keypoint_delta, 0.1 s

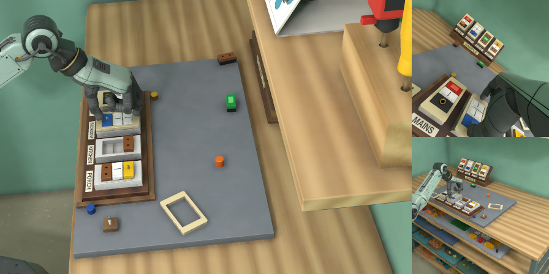R -250 986 1163, 0 100 -1, 100 0 10, 41, tips 19 16 149, 20 99 150, 8 52 90, -13 49 80. Camera 1071, -3 68 73, 100 5 0

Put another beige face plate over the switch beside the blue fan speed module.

R500501498505501503496500502t500506499i500497500m500500498r500500498
